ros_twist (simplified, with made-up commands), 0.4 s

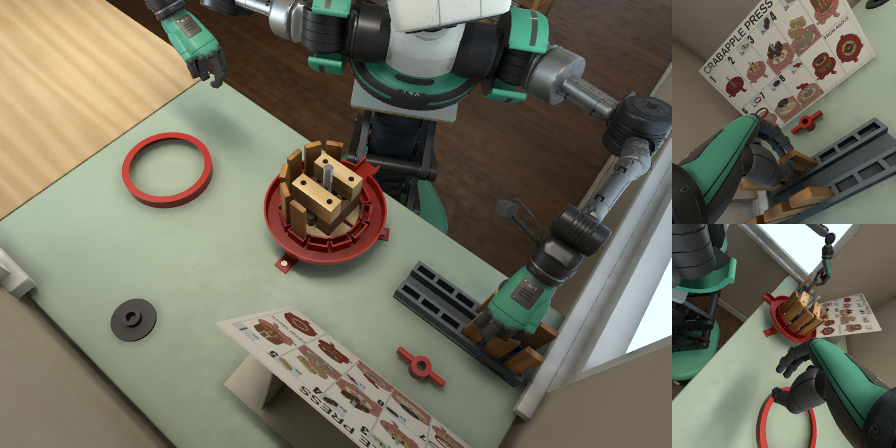R 271 -430 192, 0 0 -100, 51 86 0, 21, tips 15 28 124, 23 64 125, 6 65 126, -10 40 66, -22 39 60. L 676 174 134, 1 0 -100, -86 51 -1, 8, tips 15 -34 124, 24 -57 125, 7 -56 125, -9 -40 65, -21 -39 58. Base. Camera 975 -90 895, -50 -3 -87, -16 99 6

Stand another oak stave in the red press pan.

right_twist: {linear: {x: 0.000, y: 0.000, z: 0.000}, angular: {x: 0.00, y: 0.00, z: 0.00}}
right_gripper: {position: 0.021}
right_thumb: {thumb_x: 0.000, thumb_y: 0.000, thumb_z: 0.000}
right_index: {index_x: 0.000, index_y: 0.000, index_z: 0.000}
right_middle: {middle_x: 0.000, middle_y: 0.000, middle_z: 0.000}
right_ring: {ring_x: 0.000, ring_y: 0.000, ring_z: 0.000}
right_little: {little_x: 0.000, little_y: 0.000, little_z: 0.000}
left_twist: {linear: {x: -0.043, y: -0.027, z: 0.105}, angular: {x: 0.00, y: 0.00, z: 0.00}}
left_gripper: {position: 0.000}
left_thumb: {thumb_x: -0.001, thumb_y: -0.001, thumb_z: -0.002}
left_index: {index_x: -0.002, index_y: 0.006, index_z: -0.002}
left_middle: {middle_x: 0.000, middle_y: 0.005, middle_z: -0.002}
left_ring: {ring_x: 0.000, ring_y: 0.000, ring_z: -0.007}
left_little: {little_x: 0.001, little_y: 0.000, little_z: -0.006}
cmd_vel: {linear: {x: 0.000, y: 0.000}, angular: {z: 0.000}}
